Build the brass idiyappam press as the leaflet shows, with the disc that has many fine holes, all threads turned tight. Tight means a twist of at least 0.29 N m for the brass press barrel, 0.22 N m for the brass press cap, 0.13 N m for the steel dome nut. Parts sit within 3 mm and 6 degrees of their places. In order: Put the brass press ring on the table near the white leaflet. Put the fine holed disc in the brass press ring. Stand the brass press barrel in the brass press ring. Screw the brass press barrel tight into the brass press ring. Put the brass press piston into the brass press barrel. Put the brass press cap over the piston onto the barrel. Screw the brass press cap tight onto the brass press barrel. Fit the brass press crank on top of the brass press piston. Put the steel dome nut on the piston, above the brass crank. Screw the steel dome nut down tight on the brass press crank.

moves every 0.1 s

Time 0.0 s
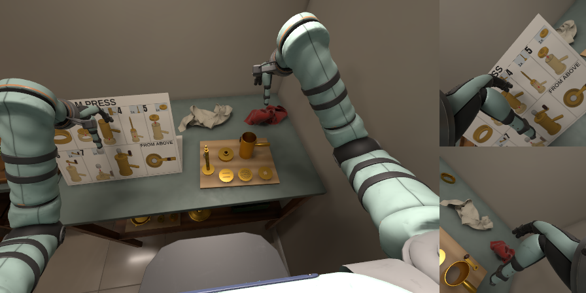C554 R533579361500600500490500599081t513490603i520589604m505590605e582583306 L416594333500600500511500401081t513510603i518411604m503410605e400604265 E494550

R500498499 L500498499
hold
Ri501500500
R501499498m501500500
Ri502500500m502500500
hold
R500498499
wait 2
R500497498i500499501
R499491494t500502501i500497501m500499500e507489503
R497482489t500507502i500495502m500496501e514477506
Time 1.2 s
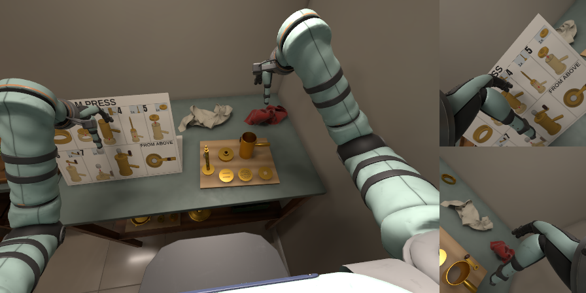C554 R532577360500600500490500599081t513491604i520586605m505589605e583581307 L416594333500600500511500401081t513510603i518411604m503410605e400604264 E494550

R494470482t500503501i500499500m500498500e518460509
R492462477t500499500i500502499e519449509
R501500499i500503499
hold
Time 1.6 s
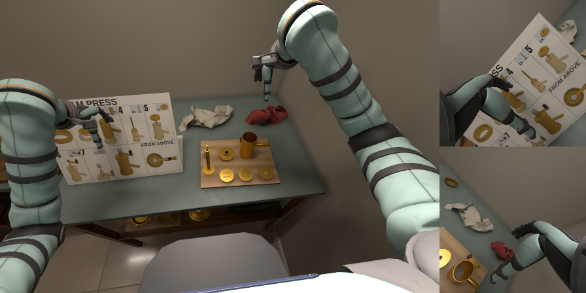C554 R531573357500600500490500599081t513491604i520587605m505587605e587574309 L416594333500600500511500401081t513510603i518411604m503410605e401605265 E494550

hold
hold
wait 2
B500500503
B500500508
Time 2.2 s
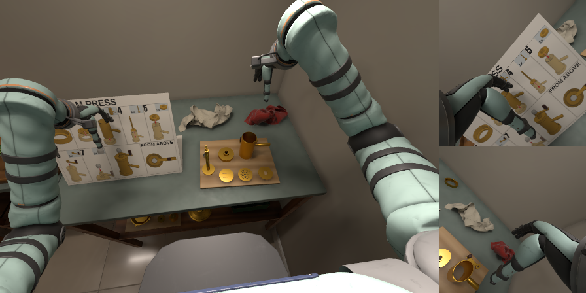C554 R530573357500600500490500599081t513491604i520587605m505587605e587574309 L416594333500600500511500401081t513510603i518411604m503410605e400604265 E494550

B500499516
B501499523
B501499530
B501499537
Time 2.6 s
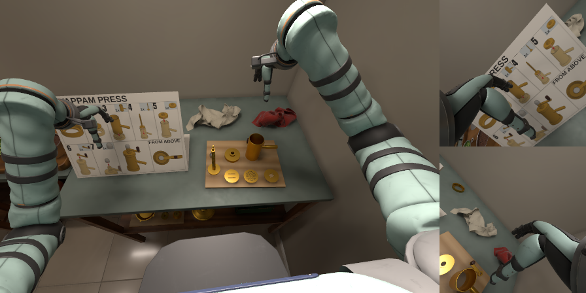C554 R530573357500600500490500599081t513491604i520587605m505587605e586574309 L416594333500600500511500401081t513510603i518411604m503410605e400604265 E494550

B501499544
B502498550
B502498556
B502498561
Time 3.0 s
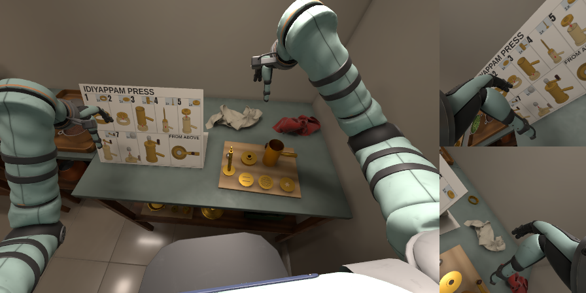C554 R530573357500600500490500599081t513491604i520587605m505587605e587574309 L416594333500600500511500401081t513510603i518411604m503410605e400604265 E494550

B502497566
B502497570
B502498574
R500498498 B502498576
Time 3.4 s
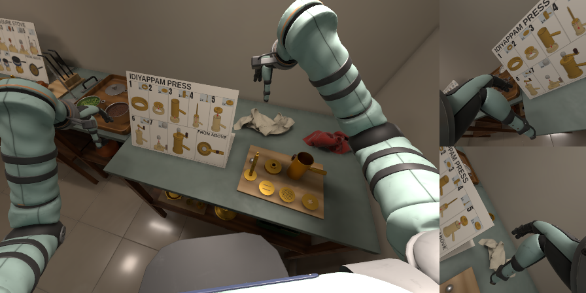C554 R530573357500600500490500599081t513491604i520587605m505587605e586574309 L416594333500600500511500401081t513510603i518411604m503410605e400604264 E494550

B503497579
B503497580
B502497581
B502497581
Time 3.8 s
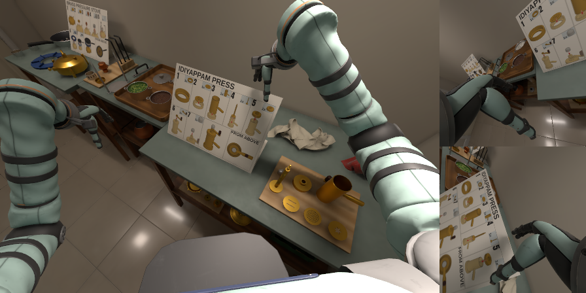C554 R530573357500600500490500599081t513491604i520587605m505587605e587573308 L416594333500600500511500401081t513510603i518411604m503410605e400604264 E494550

B503497581
B503497580
B502497578
B502497575
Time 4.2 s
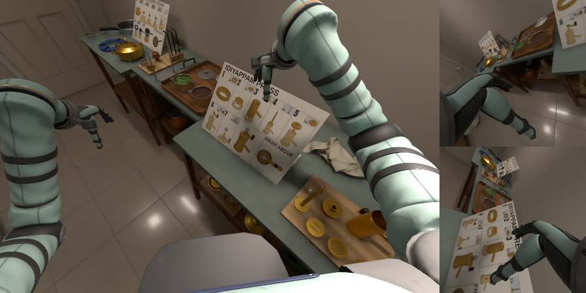C554 R530573357500600500490500599081t513491604i520587605m505587605e587573308 L416594333500600500511500401081t513510603i518411604m503410605e400604264 E494550

B502497572
B502498568
B502498564
B502498560
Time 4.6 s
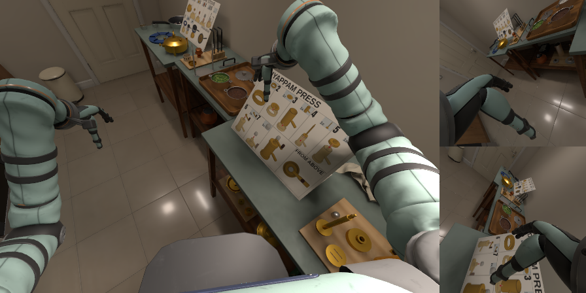C554 R530573357500600500490500599081t513491604i520587605m505587605e587573309 L416594333500600500511500401081t513510603i518411604m503410605e400604265 E494550

B502498554
B502498548
B501498541
B501499535
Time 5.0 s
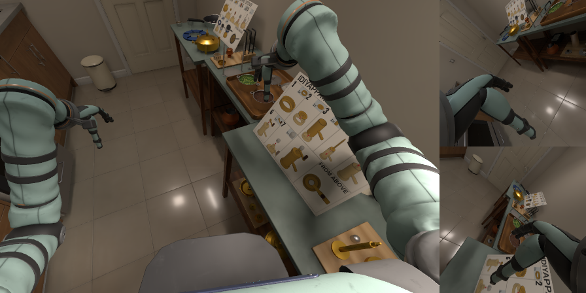C554 R530573357500600500490500599081t513491604i520587605m505587605e587573308 L416594333500600500511500401081t513510603i518411604m503410605e400604264 E494550

B501499528
B501499521
B500499513
B500500506
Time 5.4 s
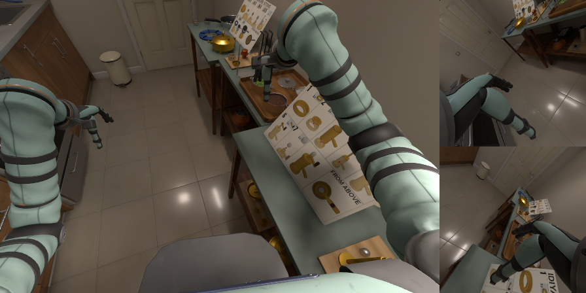C554 R530573357500600500490500599081t513491604i520587605m505587605e587573308 L416594333500600500511500401081t513510603i518411604m503410605e400604264 E494550

hold
hold
hold
hold
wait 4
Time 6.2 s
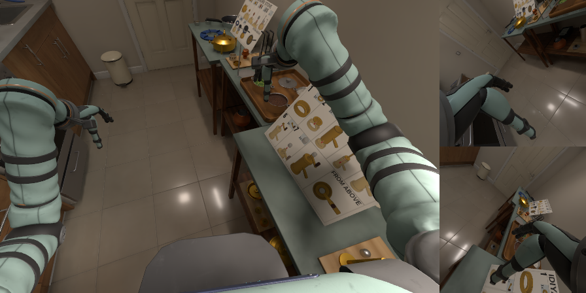C554 R530573357500600500490500599081t513491604i520587605m505587605e587573309 L416594333500600500511500401081t513510603i518411604m503410605e400604265 E494550

E489499
E466496
E433493
E401490
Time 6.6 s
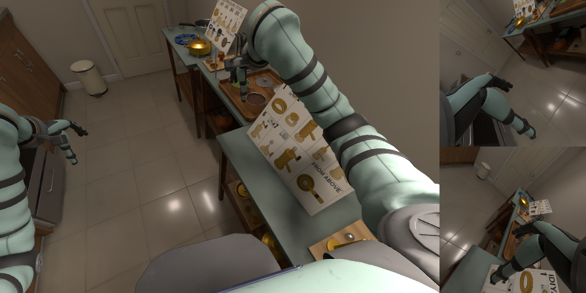C552 R508573361500600500472500596081t513491604i520587605m505587605e572574323 L399594316500600500528500404081t513510603i518411604m503410605e396605246 E483549

E376488
E364486
E364486
E377487
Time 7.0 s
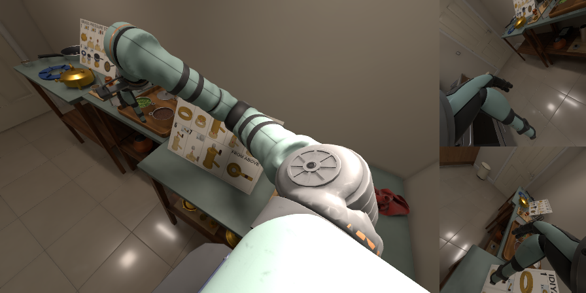C548 R436575343500600500424500565081t513491604i520587605m505587605e510575347 L369596247500600500576500435081t513510603i518411604m503410605e405606186 E450545

E403490
E437494
hold
hold
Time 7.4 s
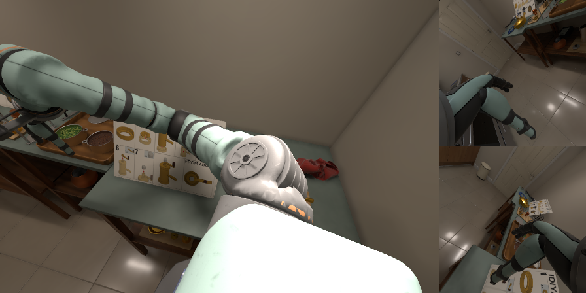C545 R407575321500600500409500542081t513491604i520587605m505587605e478576345 L370597210500600500591500459081t513510603i518411604m503410605e421607162 E434544

hold
hold
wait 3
Re504489507
Re511472517
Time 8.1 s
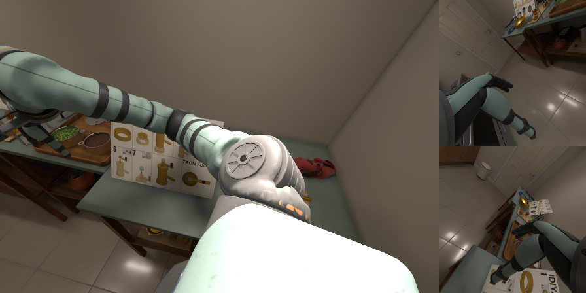C545 R407576321500600500409500541081t513491604i520587605m505587605e478574346 L370597209500600500591500459081t513510603i518411604m503410605e422607162 E434544

Re514463520
Re514459518
Re513458514
Re512458510
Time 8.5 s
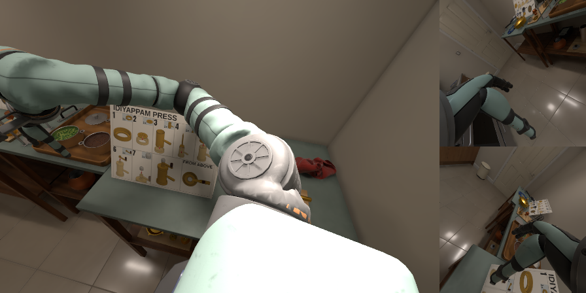C545 R407576320500600500409500541081t513491604i520587605m505587605e484556354 L370596209500600500591500459081t513510603i518411604m503410605e421607161 E434544

Re511459506
Re508471503
hold
hold
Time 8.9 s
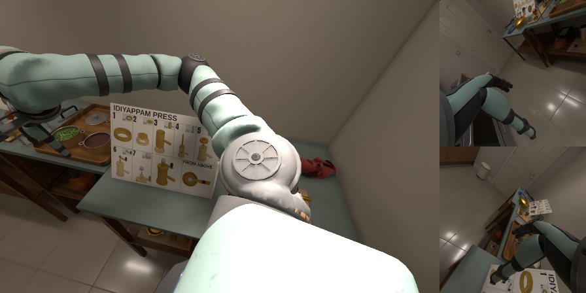C545 R407576321500600500409500541081t513491604i520587605m505587605e487544356 L370597209500600500591500459081t513510603i518411604m503410605e422607162 E434544

hold
hold
R502498503
R502497508
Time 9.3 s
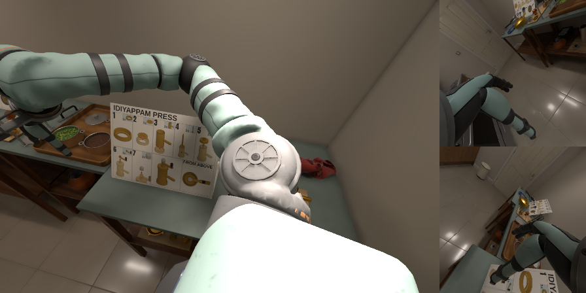C545 R407575322500600500409500541081t513491604i520587605m505587605e488544356 L370597209500600500591500459081t513510603i518411604m503410605e422607162 E434544

R503495519
R505493531
R507491544500501500500
R508489554
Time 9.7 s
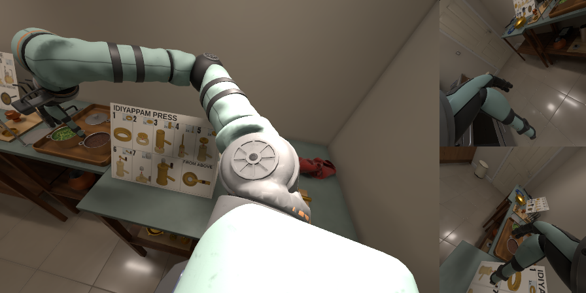C545 R409573338500600500409501541081t513491604i520587605m505587605e495544359 L370597209500600500591500459081t513510603i518411604m503410605e422607162 E434544

R510490558500501500500
R511493558
R514497557501502500500
R517502555501503500500
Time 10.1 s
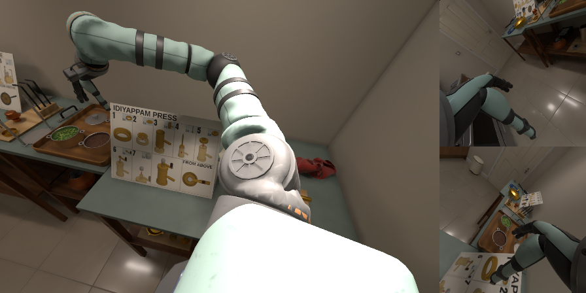C545 R414571364501600499410501543081t513491604i520587605m505587605e506544361 L370597209500600500591500459081t513510603i518411604m503410605e422607161 E434544

R520507553501503501500
R523512551501504501500
R526517549501505500500
R528521546501506500500
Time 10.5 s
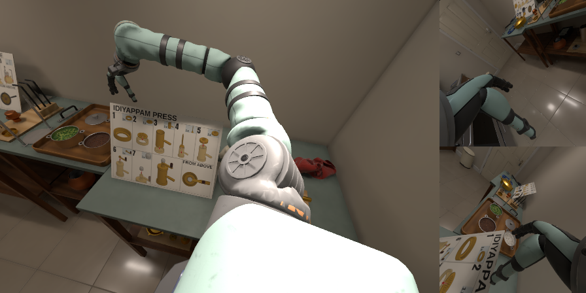C545 R424578387500600500413500549081t513491604i520587605m505587605e516545362 L370597209500600500591500459081t513510603i518411604m503410605e421607161 E434544

R530525542501506500500
R532527538500505500500
R534529534500505500500
R536531531501504500500
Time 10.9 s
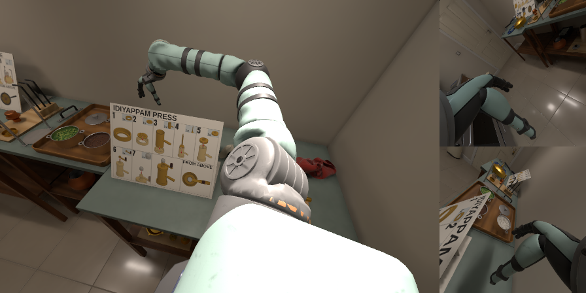C545 R439591404500600500417500556081t513491604i520587605m505587605e525547362 L370597209500600500591500459081t513510603i518411604m503410605e421607161 E434544

R538534528501503500500
R539535524500502500500
R540536520500502500500
R540537517
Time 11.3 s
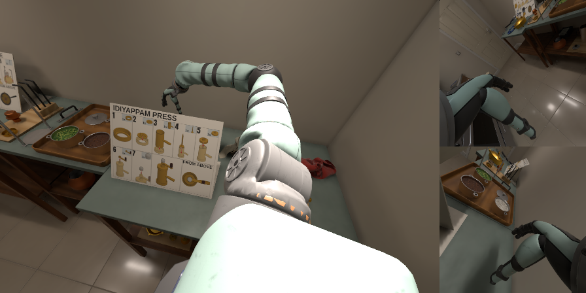C545 R456608414499600500419500558081t513491604i520587605m505587605e534549361 L370596209500600500591500459081t513510603i518411604m503410605e421607161 E434544

R540537515501502500500
R540538514
R540539514500502499500
R539540514
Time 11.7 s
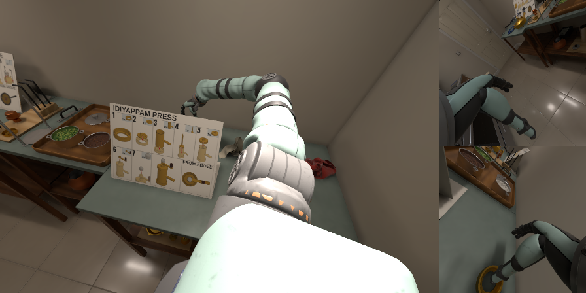C545 R474626422500600500420500560081t513491604i520587605m505587605e539554360 L370596209500600500591500459081t513510603i518411604m503410605e421607161 E434544

R535538512500501500500
R530535510
R519526506501501500500
R509516502
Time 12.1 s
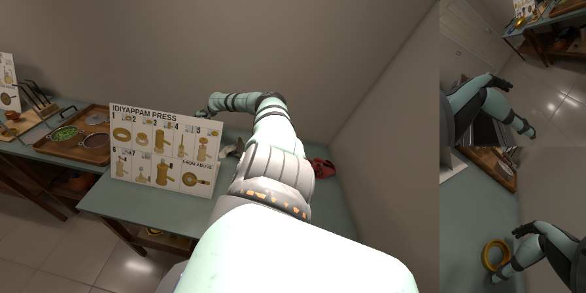C545 R484641426499600500421500561081t513491604i520587605m505587605e541565358 L370596209500600500591500459081t513510603i518411604m503410605e421607161 E434544

R504507499
hold
R500497499
hold
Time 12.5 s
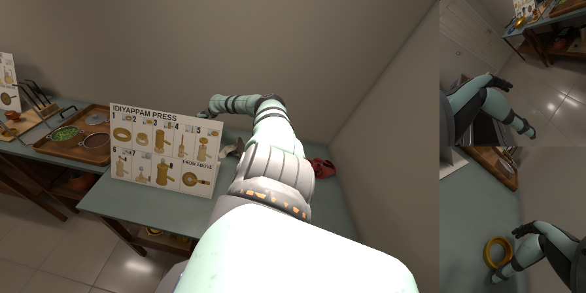C545 R485642426500600500421500561081t513491604i520587605m505587605e541567358 L370597209500600500591500459081t513510603i518411604m503410605e421607161 E434544

hold
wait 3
R500496498
R500495497
R500497498
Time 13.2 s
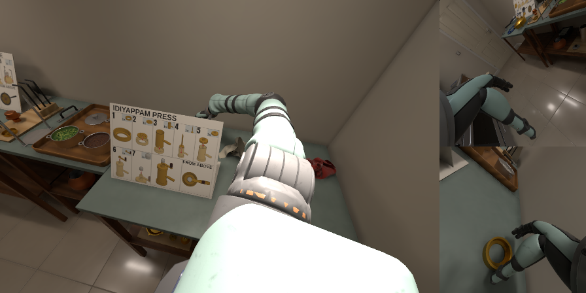C545 R485641425500600500421500561081t513491604i520587605m505587605e542566358 L370596209500600500591500459081t513510603i518411604m503410605e421607161 E434544

hold
hold
hold
R500502499
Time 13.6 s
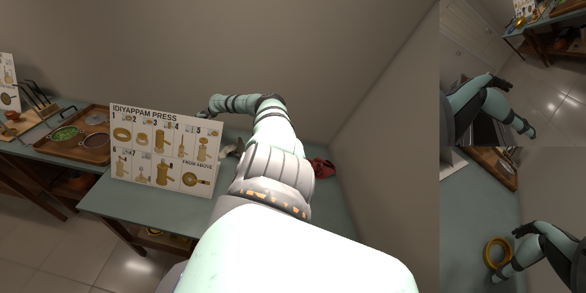C545 R485642426500600500421500561081t513491604i520587605m505587605e541566358 L370596209500600500591500459081t513510603i518411604m503410605e421607161 E434544

R499507499
R499512499500500499500
R499516499
R500512500500500500500
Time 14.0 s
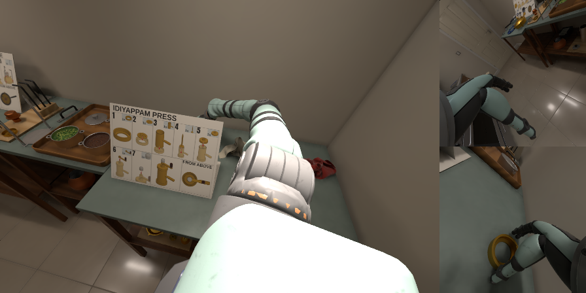C545 R484648426500600500421500561081t513491604i520587605m505587605e539572357 L370597209500600500591500459081t513510603i518411604m503410605e421607161 E434544

R501506499
R501502498
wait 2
Rt500505501i500496501m500497500
Rt500508501i500494501m500495500
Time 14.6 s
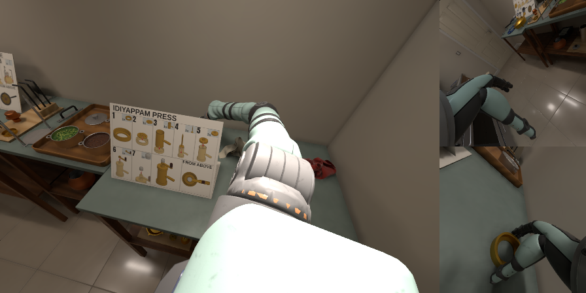C545 R484650426500600500421500561081t513492604i520587605m505587605e538574357 L370596209500600500591500459081t513510603i518411604m503410605e421607161 E434544

Rm500495500
Rt500505500i500496500m500495500
Rt500504500i500497500m500495500
Rt500504500i500497500m500495500
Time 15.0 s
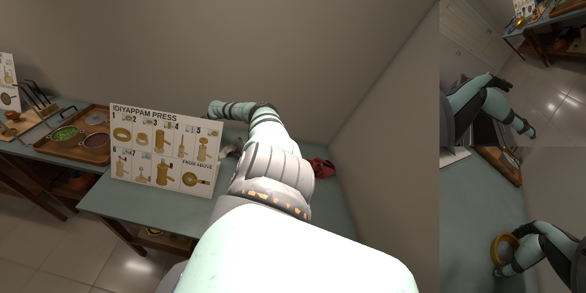C545 R484650426500600500421500561067t513500605i520580606m505580605e538574357 L370596209500600500591500459081t513510603i518411604m503410605e421607161 E434544

Rt500504500i500497500m500495500
Rt500499500m500495500
Rt500503500i500501500m500499500
Rt500511501i500498501m500496500
Rt500520500i500493501m500493500
Rt501521499i500491500m500491499
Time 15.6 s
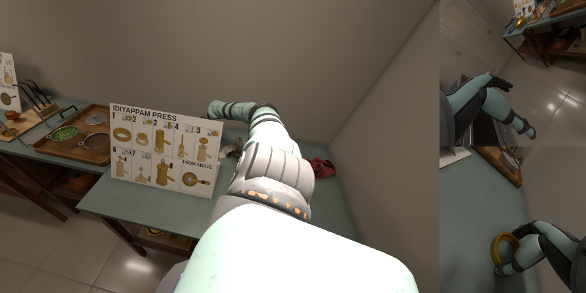C545 R484650426500600500421500561062t513503605i520578606m505578605e538574357 L370596209500600500591500459081t513510603i518411604m503410605e421607161 E434544

Rt501519499m500490499
Ri499492500
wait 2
R500495499 L501496499e496489485
R500488499e501499497 L501488499e491464460
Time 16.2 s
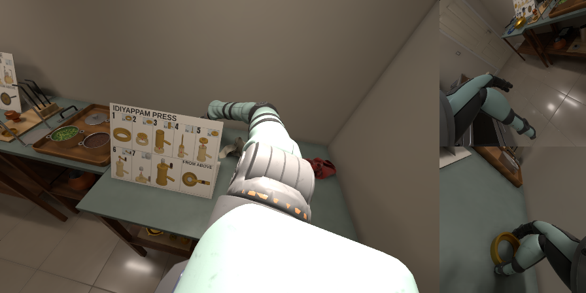C545 R484650426500600500421500561062t513503605i520578606m505578605e538574357 L370596209500600500591500459081t513510603i518411604m503410605e420606158 E434544

R500478499e502497494 L501480497e491442448
R501473498e502493493 L502475496e493431453
R502472498e501491494 L501474497e494430463
R501475498e500492494 L500477499e496435472
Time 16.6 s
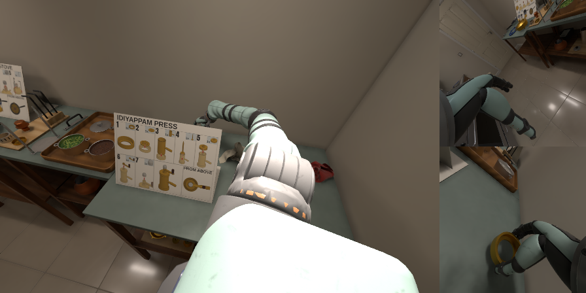C545 R481648427500600500421500561062t513503605i520578606m505578605e536579356 L367595211500600499591500459081t513510603i518411604m503410605e413586140 E434544

R500480499e497493494 L500481499e499442479
R500488500e493496494 L499488499e501452484
R500496499e494502495 Le501469490
R500499498 L500500498
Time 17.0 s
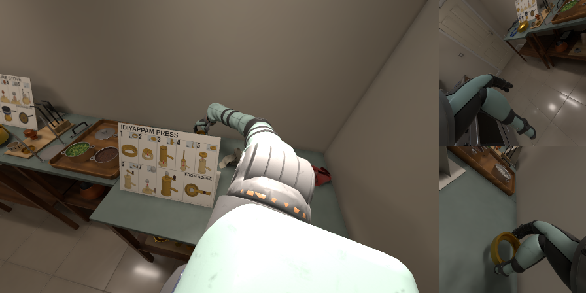C544 R479651428500600500421500561062t513503605i520578606m505578605e532585355 L365597212500600499591500459081t513510603i518411604m503410605e411572134 E434544

hold
hold
hold
R501493498
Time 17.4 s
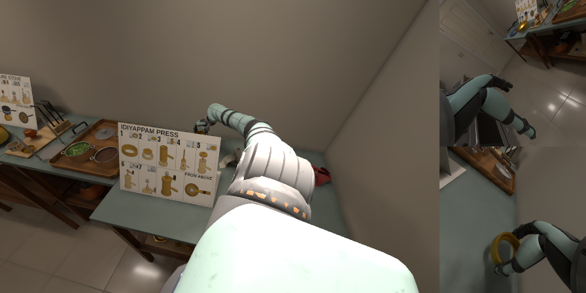C544 R479650428500600500421500561062t513503605i520578606m505578605e533585354 L365597211500600500591500459081t513510603i518411604m503410605e411572134 E434544

R502488496
R503477492500499500500
R506466488
R509457483500498500500
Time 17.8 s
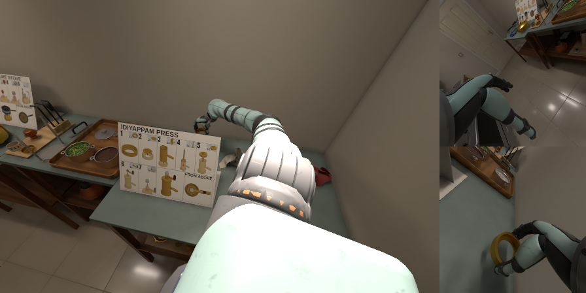C544 R480642425501600500421500561062t513503605i520578606m505578605e541579355 L365597211500600500591500459081t513510603i518411604m503410605e411572133 E434544

R511451478500497501500
R511448476500497501500
R509448475499497500500
R505448474499496500500
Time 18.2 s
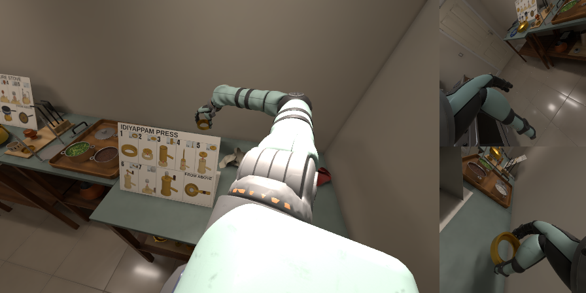C544 R485621416500600501418500557062t513503605i520578606m505578605e555560354 L365597211500600500591500459081t513510603i518411604m503410605e411572134 E434544

R500449472499495500500
R495450471499490500500
R491451470500484500500
R486454469500479500500
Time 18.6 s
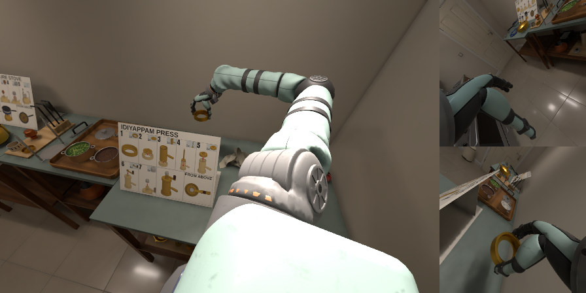C544 R483600404500600501410500544062t513503605i520578606m505578605e562550350 L365597212500600500591500459081t513510603i518411604m503410605e411572134 E434544

R481456469499476500500
R477458469499474500500
R473461467499473500500
R471467464499473501500
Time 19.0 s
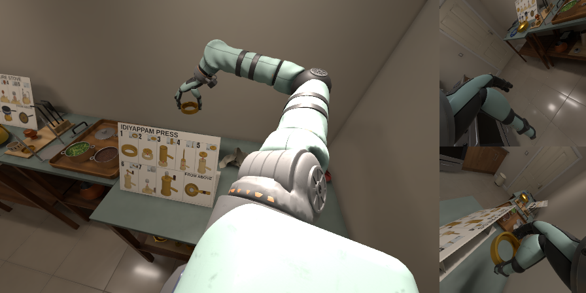C544 R472583390501600500400501507062t513503605i520578606m505578605e557545352 L365597212500600500591500459081t513510603i518411604m503410605e411572134 E434544

R473474460500475501500
R478488455500478500500t500518499i499491501m501490499
R485503452499482500500
R494520455499487501500e503502499
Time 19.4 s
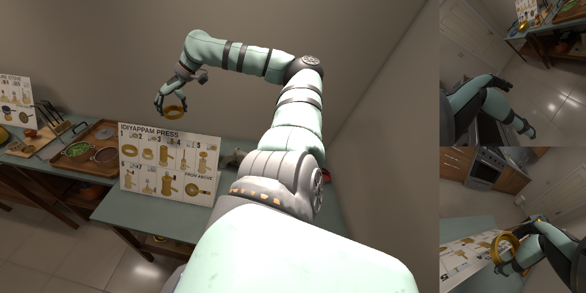C544 R462579371501600501403501474062t513503605i520578606m505578605e552541354 L365597211500600500591500459081t513510603i518411604m503410605e411572134 E434544

R502533461499491501500
R507540466499493501500
R509542468500493501500
R510543469500494500500
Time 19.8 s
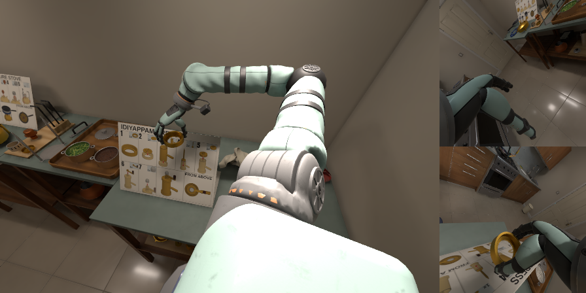C544 R464596356500600501407501463062t513503605i520578606m506578605e555546353 L365597211500600500591500459081t513510603i518411604m503410605e411572134 E434544

R510542470499494500500
R510542470499494501500
R510542469500494501500
R510542469500494500500
